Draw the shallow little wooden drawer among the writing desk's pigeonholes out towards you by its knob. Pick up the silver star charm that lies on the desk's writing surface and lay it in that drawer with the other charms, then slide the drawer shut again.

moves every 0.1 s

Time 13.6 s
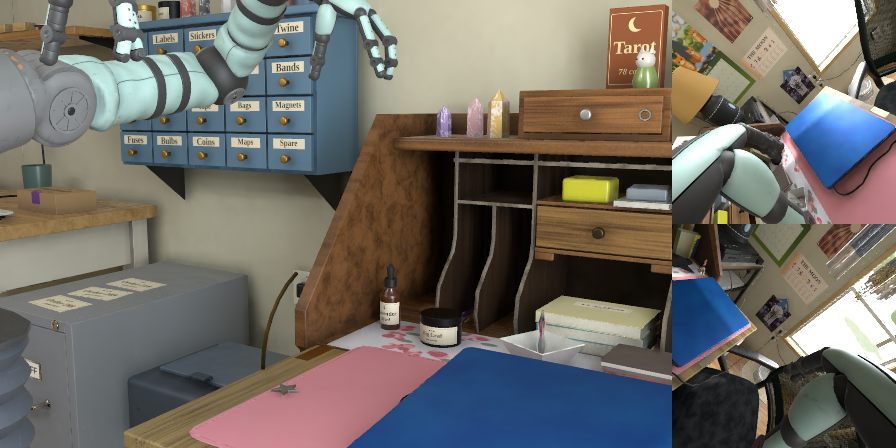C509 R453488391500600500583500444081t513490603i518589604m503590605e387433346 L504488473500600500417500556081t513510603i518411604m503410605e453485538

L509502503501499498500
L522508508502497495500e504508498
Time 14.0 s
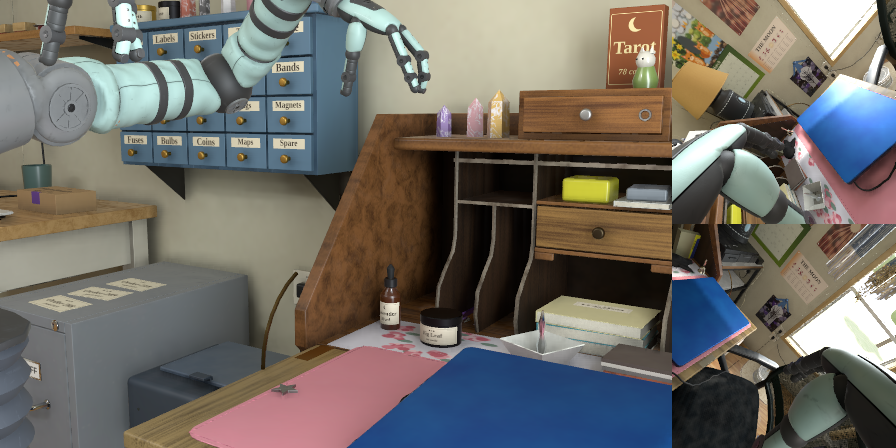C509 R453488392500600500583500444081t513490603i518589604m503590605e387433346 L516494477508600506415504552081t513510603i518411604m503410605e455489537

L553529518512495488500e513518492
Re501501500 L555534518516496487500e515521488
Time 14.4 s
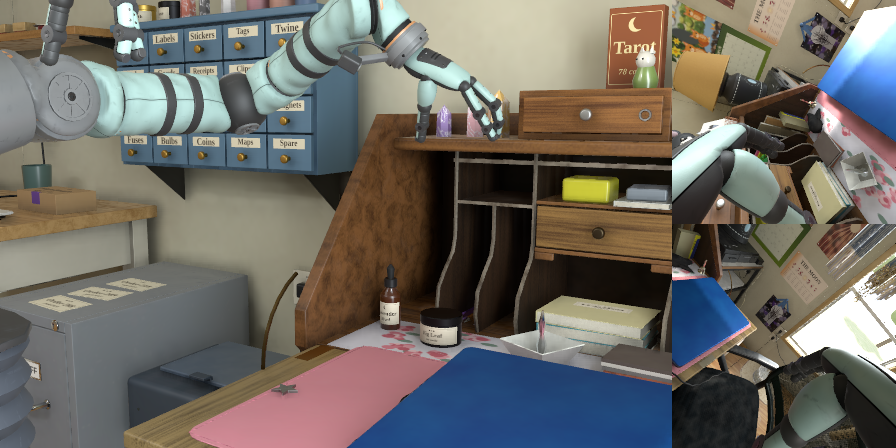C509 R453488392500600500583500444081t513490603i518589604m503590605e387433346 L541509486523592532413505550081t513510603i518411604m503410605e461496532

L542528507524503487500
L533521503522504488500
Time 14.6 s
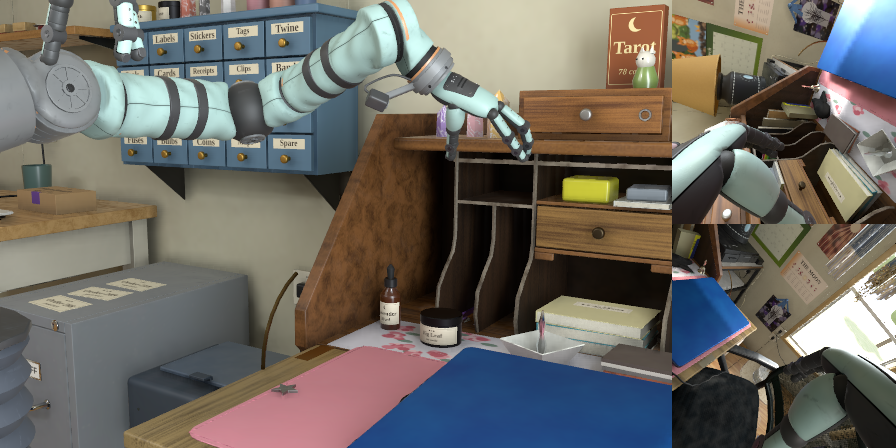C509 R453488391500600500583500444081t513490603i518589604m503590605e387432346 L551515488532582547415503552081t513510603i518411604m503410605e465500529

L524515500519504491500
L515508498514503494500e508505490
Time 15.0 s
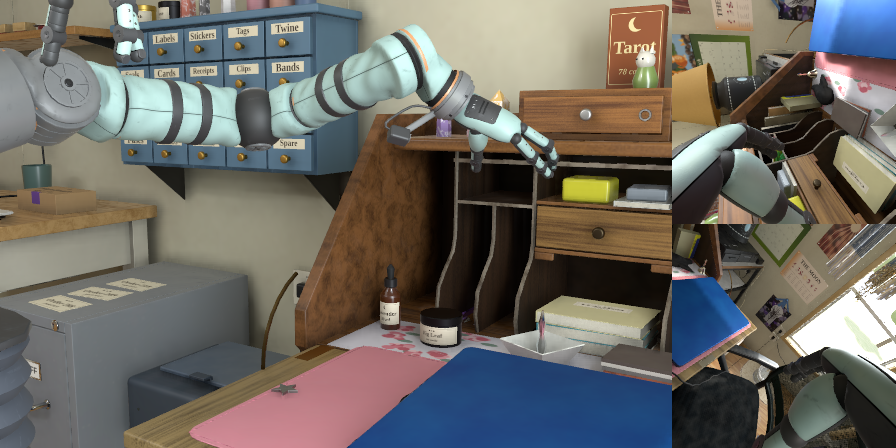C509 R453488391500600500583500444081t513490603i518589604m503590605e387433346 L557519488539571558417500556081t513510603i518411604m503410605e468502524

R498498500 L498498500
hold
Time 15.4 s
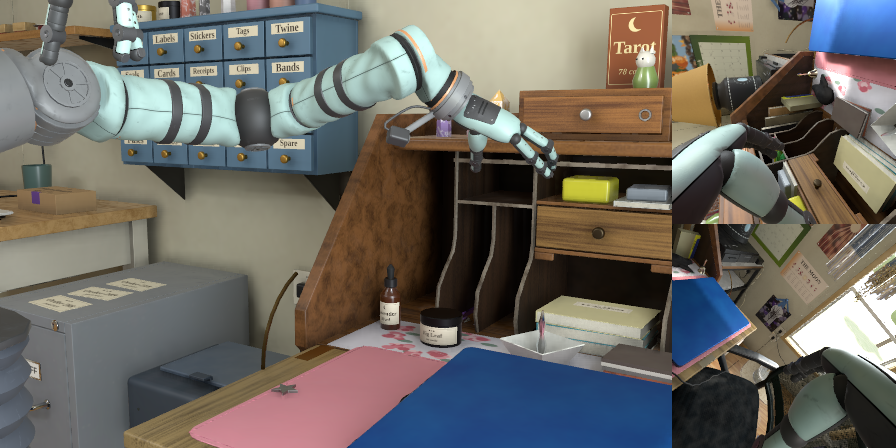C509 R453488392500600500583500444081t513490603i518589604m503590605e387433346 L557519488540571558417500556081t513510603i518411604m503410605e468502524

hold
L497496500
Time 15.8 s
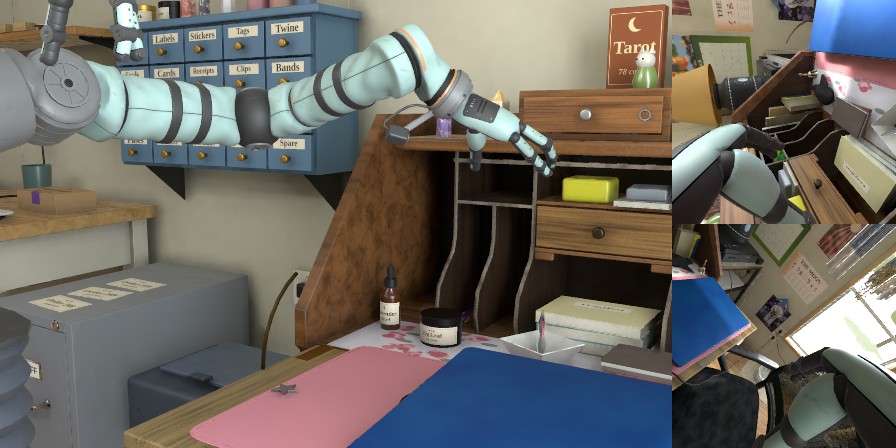C509 R453488391500600500583500444081t513490603i518589604m503590605e387433346 L557518488540571558417500556081t513510603i518411604m503410605e468502525

hold
Lm500501500
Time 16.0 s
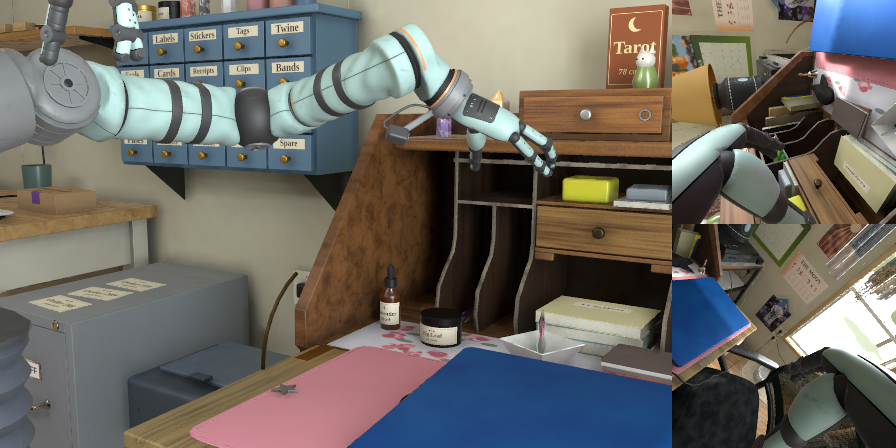C509 R453488392500600500583500444081t513490603i518589604m503590605e387433346 L557518488540571558417500556081t513510603i518411604m503410605e468502525

L503500500502500499500t500494501i500506501m500506500
L508503500504500497500t500489501i500511501m500512500
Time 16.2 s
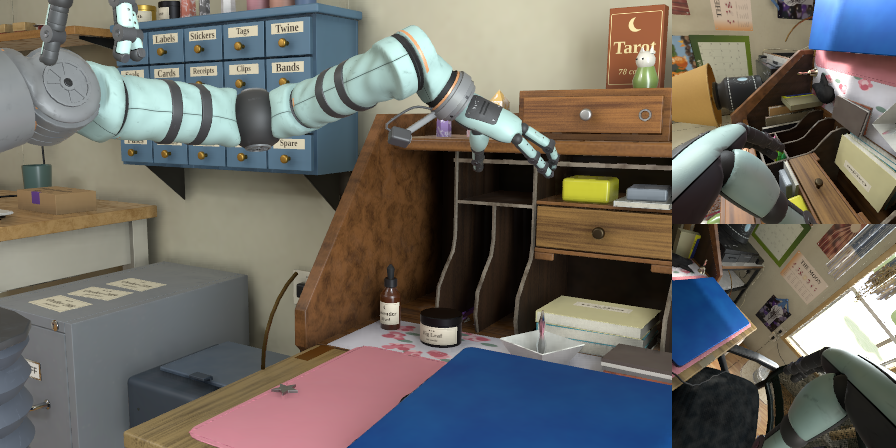C509 R453488392500600500583500444081t513490603i518589604m503590605e387433346 L558519489541569560417500556080t513507604i518415605m503414605e469502524

L514508501507500495500t500489501i500512501m500512500
L521512503509500494500t500488500i500511500m500512500
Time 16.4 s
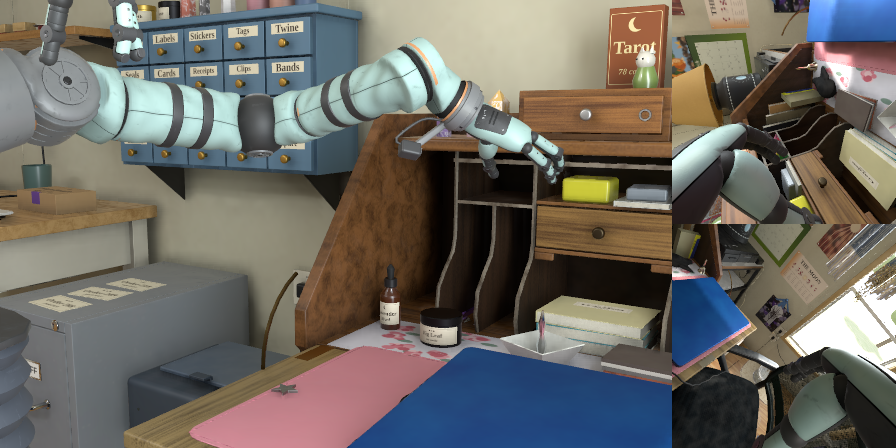C509 R453488391500600500583500444081t513490603i518589604m503590605e387433346 L563521489543564564417500556065t513500605i518423606m503422605e470505522

L526514503511501492500t500494500i500502500m500503500
L528516503512501491500t500491500i500505500m500503500
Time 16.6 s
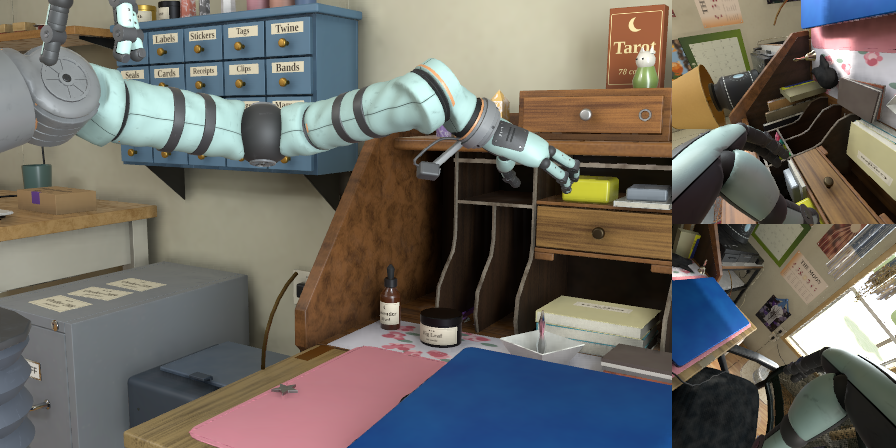C509 R453488391500600500583500444081t513490603i518589604m503590605e387433346 L567524490546558567417500556057t513496605i518426606m503426605e472508519

L526515503512500492500t500498500i500501500m500502500
L522513503511500492500t500496500i500504500m500505500
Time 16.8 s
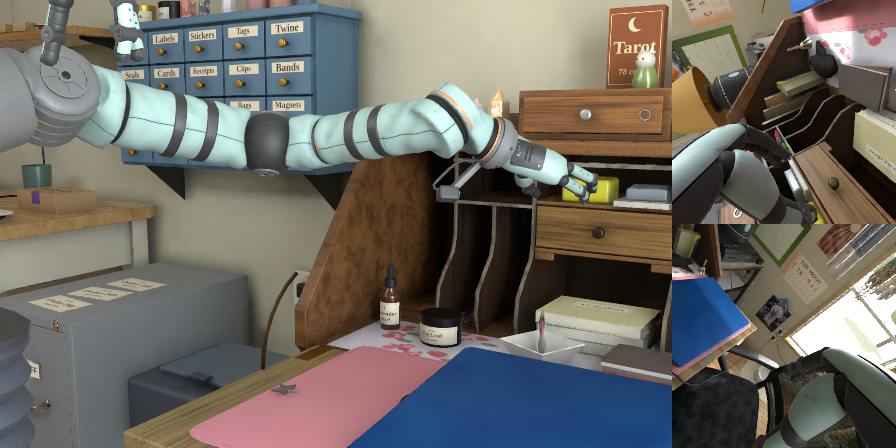C509 R453488391500600500583500444081t513490603i518589604m503590605e387433346 L575528491549547573417499556053t513492605i518427606m503427605e474511514

L516509502508501494500i500504500m500505500
L510505501505501496500t500488499i500507500
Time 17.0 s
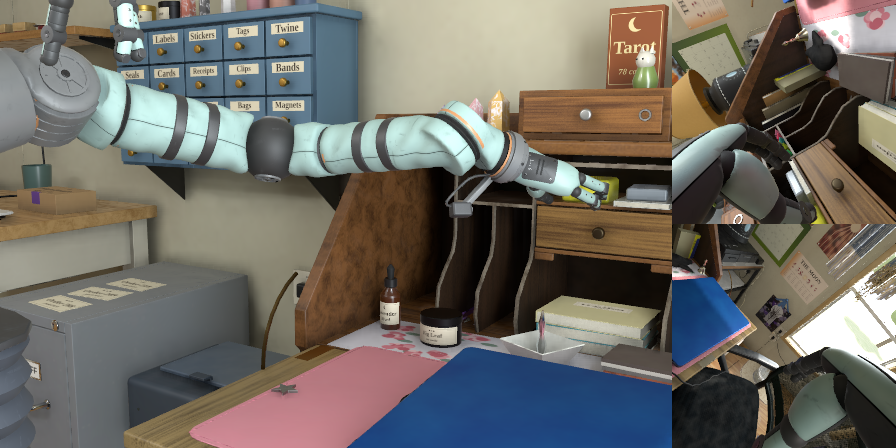C509 R453488391500600500583500444081t513490603i518589604m503590605e387433346 L579530492551541576417499556048t513491605i518430606m504430605e475513512

L504501501t500499500i500501500
Li500500499
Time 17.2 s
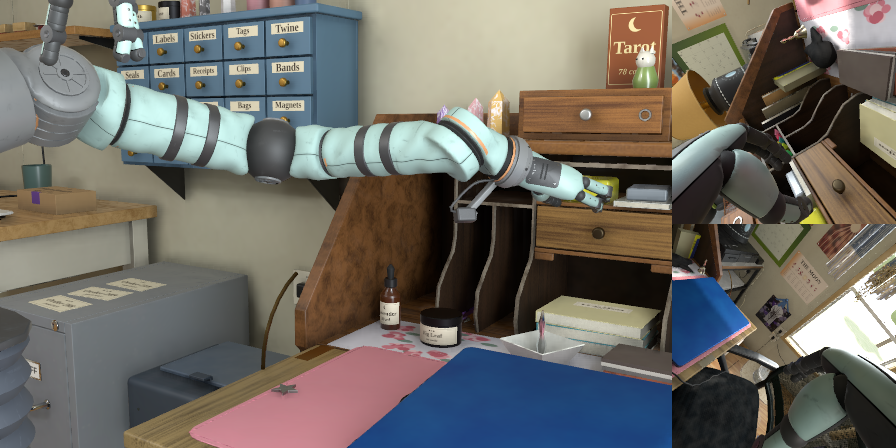C509 R453488391500600500583500444081t513490603i518589604m503590605e387433346 L580531492552540576417499557043t513487604i518432606m504431605e475513510

Li500499500
hold
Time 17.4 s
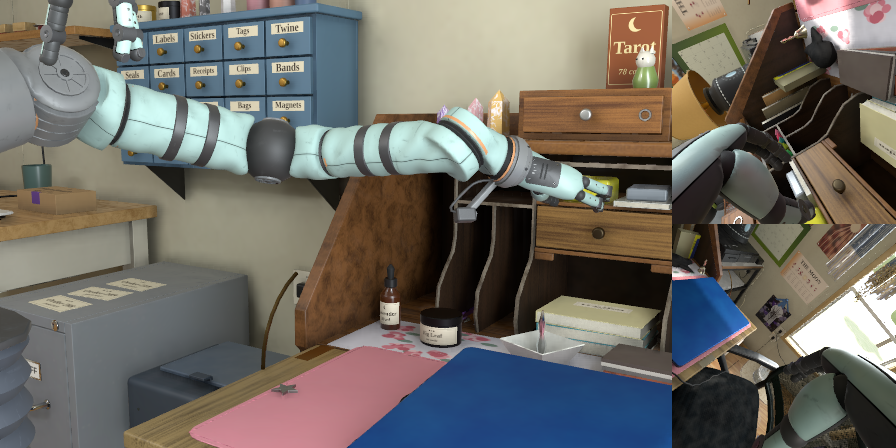C509 R453488392500600500583500444081t513490603i518589604m503590605e387433346 L580531492552539576418500557046t513490605i518431605m504431605e475513510

L499499501t500497500i500503500m500503500
L503503505501500499500t500495500i500505500m500505500
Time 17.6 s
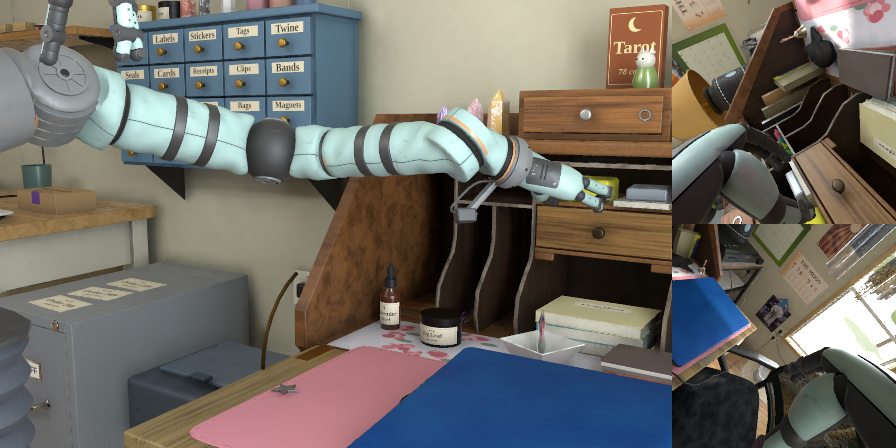C509 R453488391500600500583500444081t513490603i518589604m503590605e387433346 L580531492552539576418500557045t513490605i518432605m504431605e475513510

L508507509i500505500m500505500
L512512514502500499500t500495500i500505500m500505500
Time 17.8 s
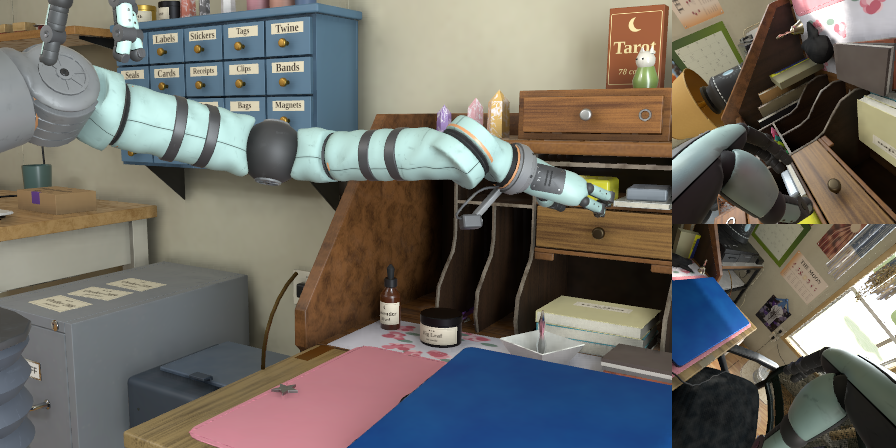C509 R453488391500600500583500444081t513490603i518589604m503590605e387433346 L583533495552538576417500557037t513486605i518436605m504436605e476514510

L515516518502500498500t500496500i500505500m500505500
L516517519502500498500t500496500i500505500m500505500
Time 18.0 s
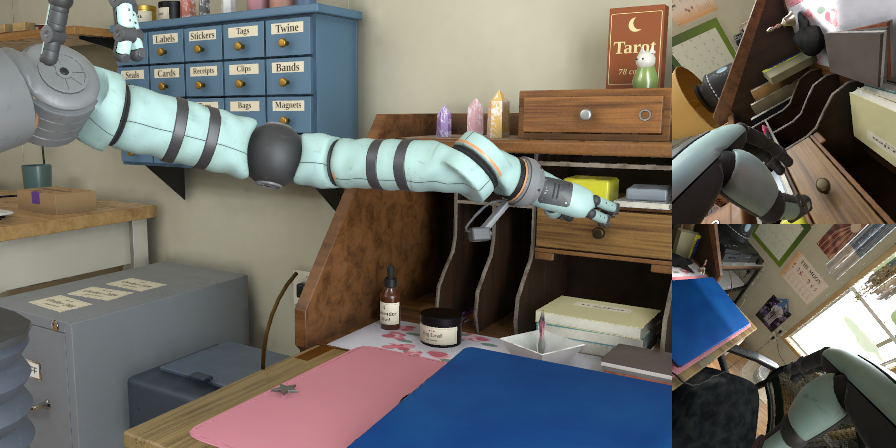C509 R453488392500600500583500444081t513490603i518589604m503590605e387433346 L587538500553536577417500556032t513483605i518439605m504439605e477515508

L515515518502500498500t500496500i500505500m500505500
L513511517t500496500i500505500m500505500
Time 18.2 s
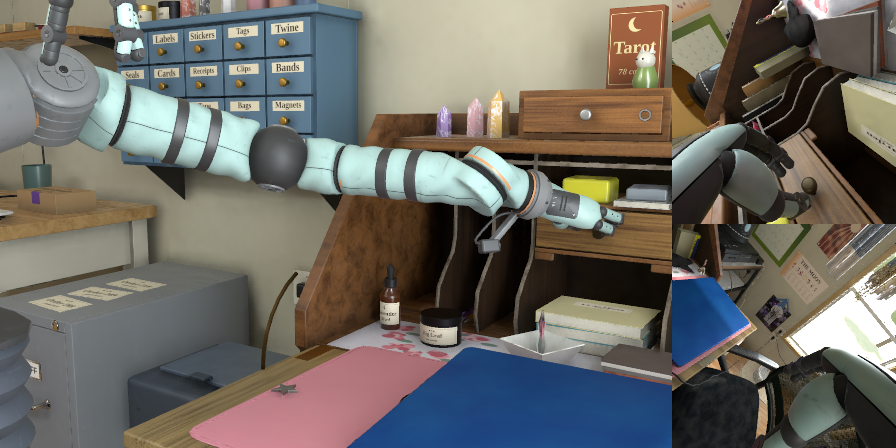C509 R453488392500600500583500444081t513490603i518589604m503590605e387433346 L591541504553534578417500556027t513481605i518442605m504441605e478516504

L511507516t500495500i500505500m500505500
L508503513t500495500i500505500m500505500
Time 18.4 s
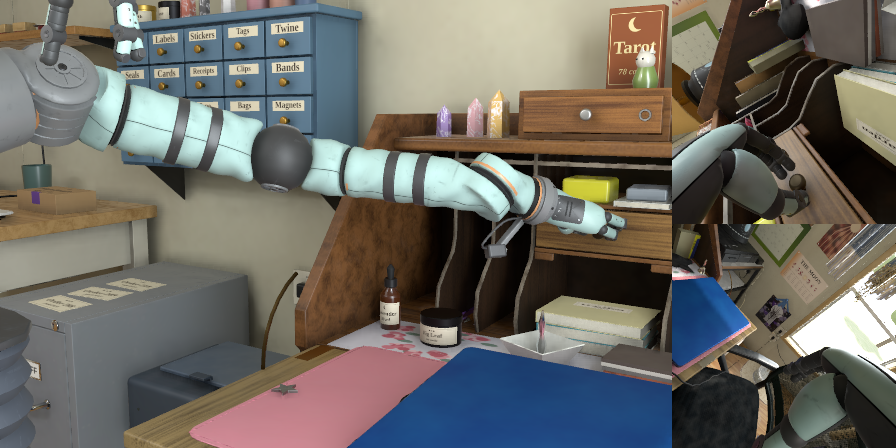C509 R453488391500600500583500444081t513490603i518589604m503590605e387433346 L593543507553534578417500556021t513479605i518445605m504444605e479515501

L505500510t500495500i500505500m500505500
L502499505t500495500i500506500m500505500
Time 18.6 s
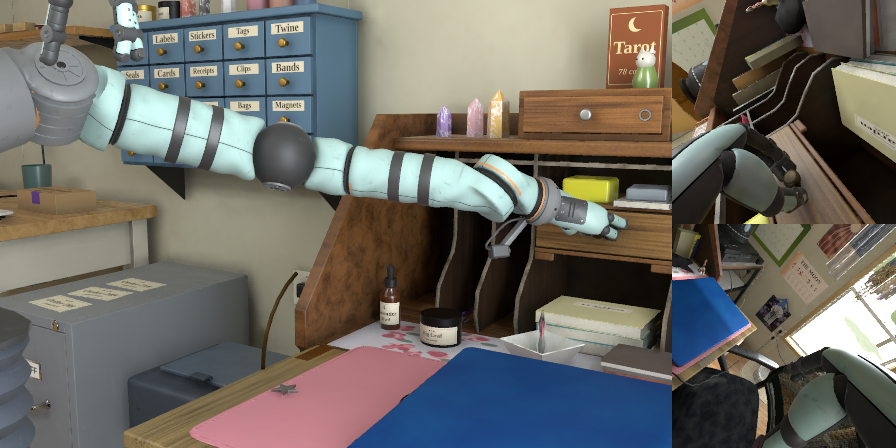C509 R453488391500600500583500444081t513490603i518589604m503590605e387433346 L595544509553534577418500557016t513476605i518448606m504448605e480515499

Lt500495500i500506500m500505500
Lt500500499i500506500m500504501
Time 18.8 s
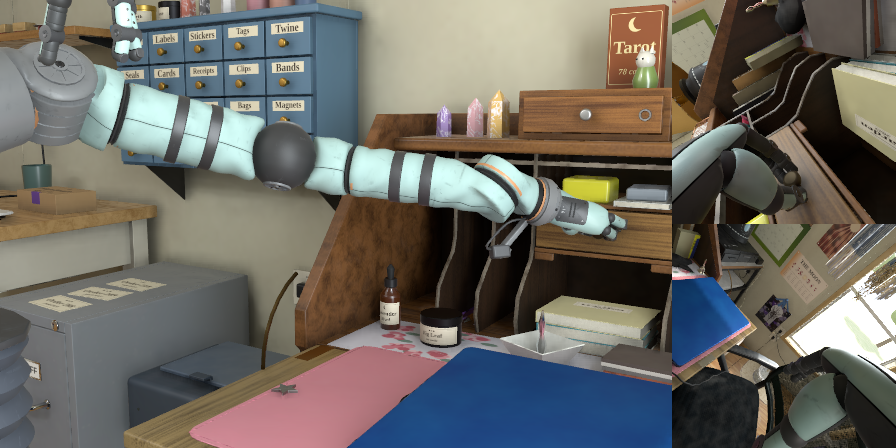C509 R453488391500600500583500444081t513490603i518589604m503590605e387433346 L595544509553534577418500557013t513476605i518450606m504450605e481514498

Lt500500499i500501499m500505500
Lm500505500
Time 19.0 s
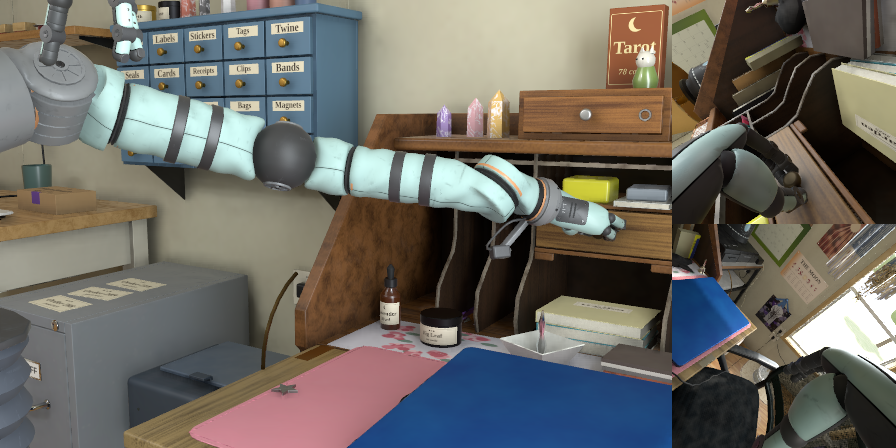C509 R453488391500600500583500444081t513490603i518589604m503590605e387433346 L595544509553534577418500557012t513477605i518451606m504452605e481514498

Li500500499m500505500
Lm500504500
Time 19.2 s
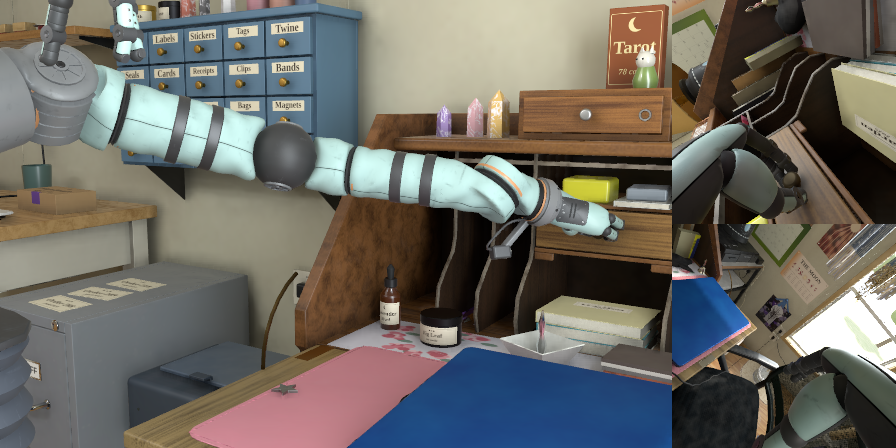C509 R453488391500600500583500444081t513490603i518589604m503590605e387433346 L595544509553534577418500557011t513477604i518450605m504456605e481514498

Lt501490497i500506498m500500499
Lt502480494i499513495m500502498
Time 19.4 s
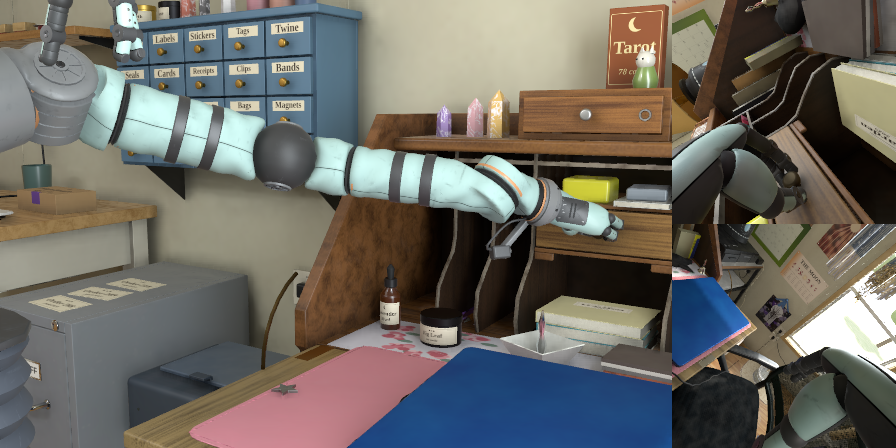C509 R453488391500600500583500444081t513490603i518589604m503590605e387432346 L595544509553534577418500557009t513475604i518451605m504456604e481514498

L496497501t503473489i499517492m500505496
L493497496t502478492i499514494m500505498
